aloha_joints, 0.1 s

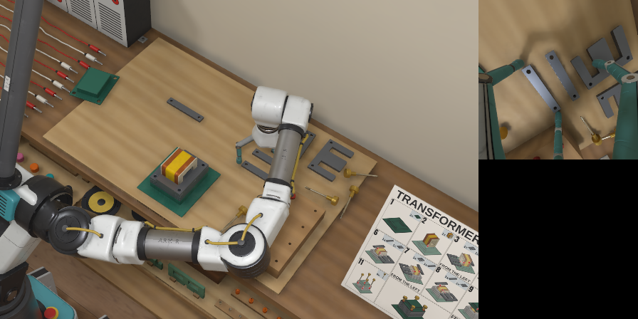R joints 141 67 -102 90 -84 93 -99, 664 -385 830, 18 0 -98, 51 -86 9, 147, tips 0 -80 200, 69 40 199, -69 40 199. Torso joints 83. Base. Camera -334 -905 2343, 51 31 -80, 59 -80 6
[2.466, 1.174, -1.783, 1.565, -1.461, 1.631, -1.731, 0.84, 0.000, -0.080, 0.200, 0.069, 0.040, 0.199, -0.069, 0.040, 0.199, 0.083, 0.000, 0.000, 0.000]

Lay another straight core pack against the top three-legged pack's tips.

[2.465, 1.176, -1.783, 1.567, -1.460, 1.630, -1.731, 0.79, 0.000, -0.075, 0.200, 0.064, 0.038, 0.199, -0.063, 0.037, 0.200, 0.083, 0.000, 0.000, 0.000]
